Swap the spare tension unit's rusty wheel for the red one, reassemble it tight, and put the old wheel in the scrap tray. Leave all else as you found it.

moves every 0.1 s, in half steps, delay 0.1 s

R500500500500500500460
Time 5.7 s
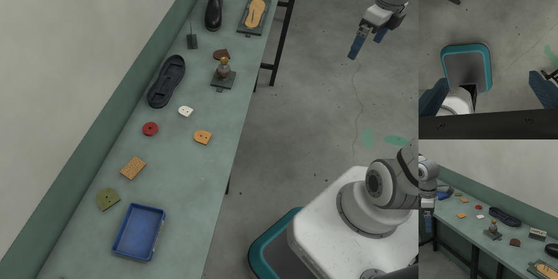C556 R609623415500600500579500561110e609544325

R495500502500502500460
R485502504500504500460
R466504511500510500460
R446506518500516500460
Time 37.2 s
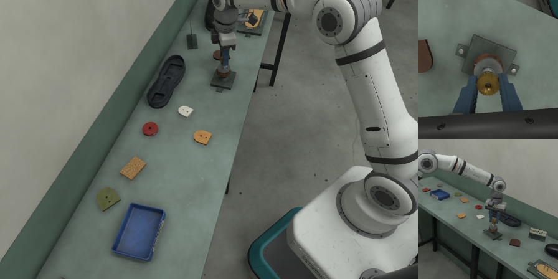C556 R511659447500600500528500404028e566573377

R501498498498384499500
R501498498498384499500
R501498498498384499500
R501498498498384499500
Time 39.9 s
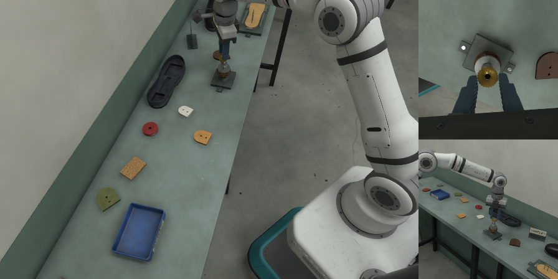C556 R510652448500600500475500597028e566573376

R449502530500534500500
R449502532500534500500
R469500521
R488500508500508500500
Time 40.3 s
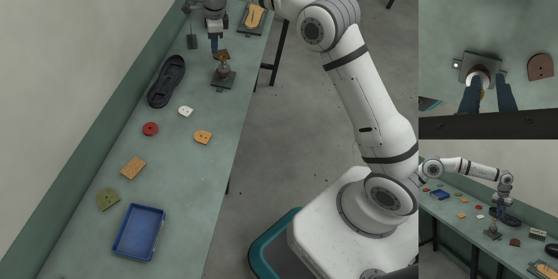C556 R501651453500600500495500600020e559582382

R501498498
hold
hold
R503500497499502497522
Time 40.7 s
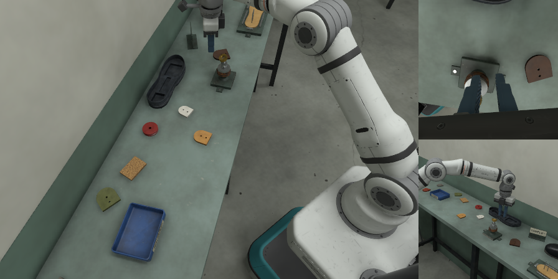C556 R500651454500600500499500600020e558584383

R510498493501504494500
R516498488499506487500
R525496483500510480500
R531498479500512476500
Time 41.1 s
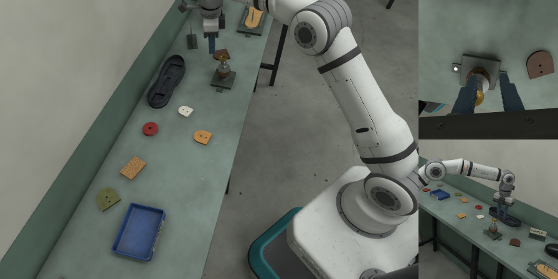C556 R501651453503600500501500600030e558584382

R535498476499514473500
R532502477497512477500
R525510483497510481500
R517520490499504487500
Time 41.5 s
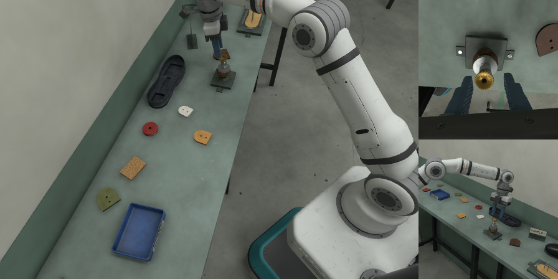C556 R507651449519598498509500600042e556584381

R513526495500502491500
R510526498
R507520499
R503510499
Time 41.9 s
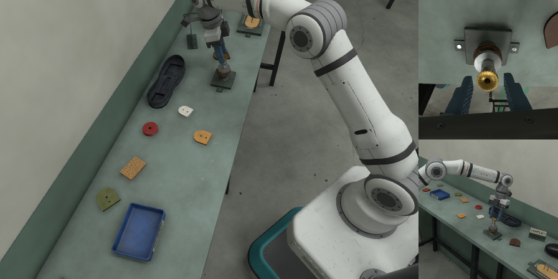C556 R510656447528596496513500599042e555585381

hold
hold
hold
R500498500500500500478
hold
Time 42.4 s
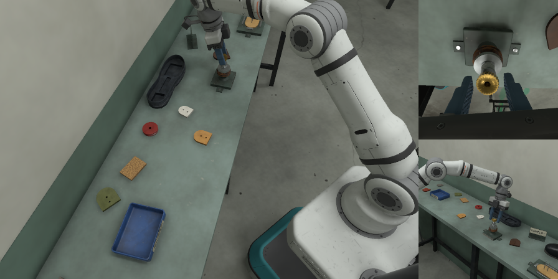C556 R511657447527596496513500599042e555585381

hold
hold
hold
hold
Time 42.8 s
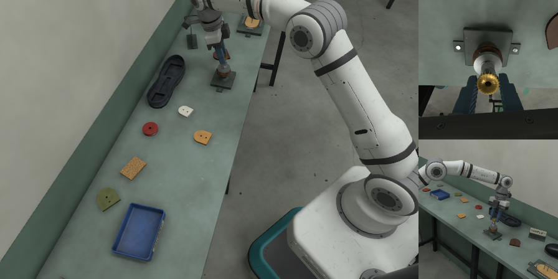C556 R511657447527596496513500599028e555585381

R500494500
R496482500
R489472504
R482466507501504503500
R471474516501512507500
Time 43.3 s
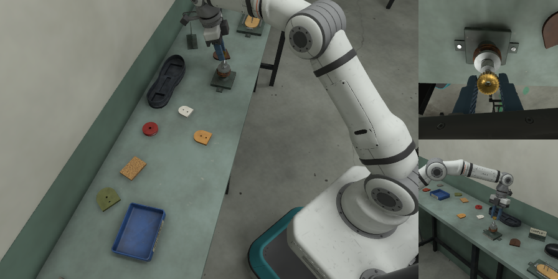C556 R509653448527596496513500599028e555585381

R461484524502520514500
R451498535503526517500
R445500539506530520500
R443508540508532521500
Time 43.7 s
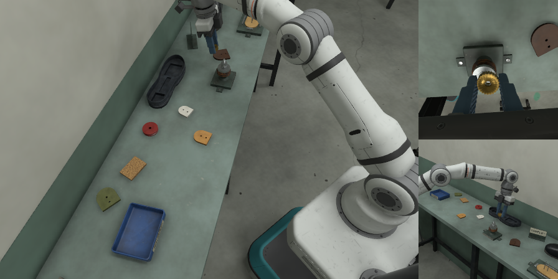C556 R501650453518598495527500596028e552592385

R446514537508532521500
R456538531508532517500
R469566521506532511500
R483588508505532509500
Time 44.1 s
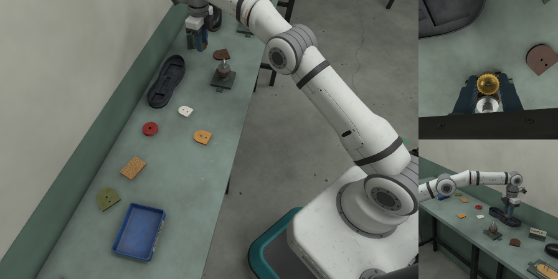C556 R491656460504600498548500588028e549605391

R494598504504530506500
R500588500503524503500
R502570501501518503500
R500548500502510501500
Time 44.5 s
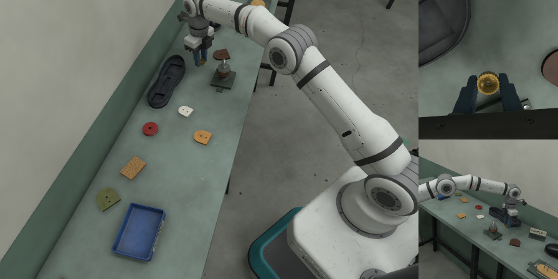C556 R490674461501600499564500577028e549605391

R503534499
R501522498
R501512498
R500506500500500500512
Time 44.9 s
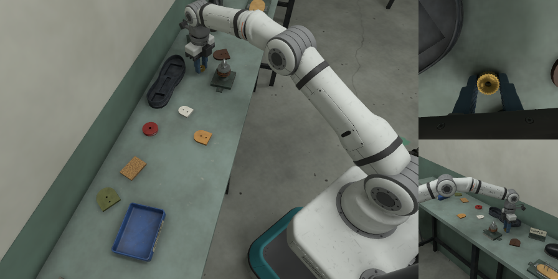C556 R490680461500600500566500575028e549606391

hold
hold
hold
hold
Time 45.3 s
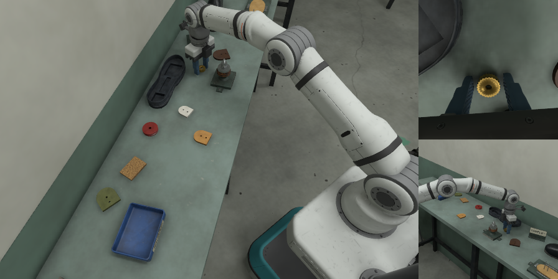C556 R490681461501600500566500575040e549606391

hold
R500488500
R500474500
R500464500500504500500
R500458500500506500500
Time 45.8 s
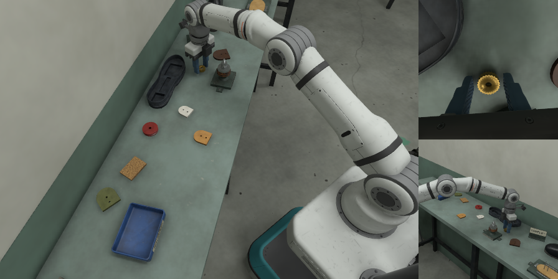C556 R490679461500600500566500575040e549606391

R500440500500512500500
R503420499500516500500
R506410496500520500500
R515414491500522500517
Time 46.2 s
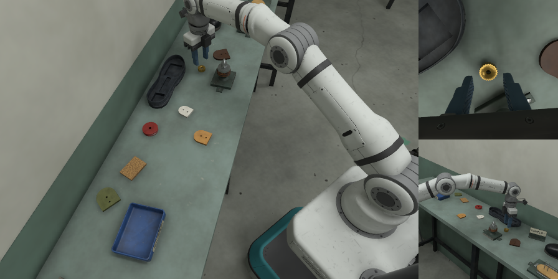C556 R490668461500600500572500570040e550603390

R533434480500522500500
R555454465500522500500
R574476452500524500500
R580492448500524500500
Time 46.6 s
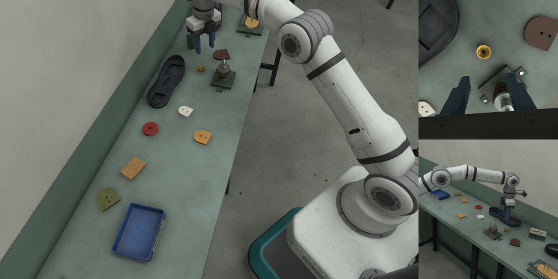C556 R496654457500600500581500558053e555590386

R571508455500522500500
R552520466500518500500
R530538483500518500500
R512552492498518499500
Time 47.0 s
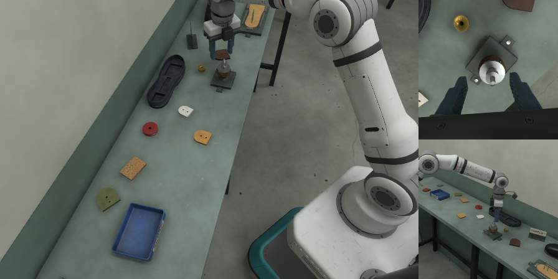C556 R509654449500600500589500546057e565574377

R503552497498516499500
R500542500500512500500
R501528498
R500520500
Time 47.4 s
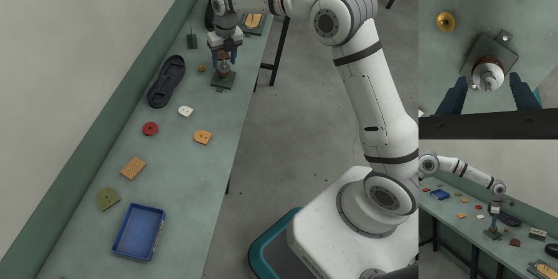C556 R511663447500600500593500536057e565575378

R498510499
R500504500
hold
hold
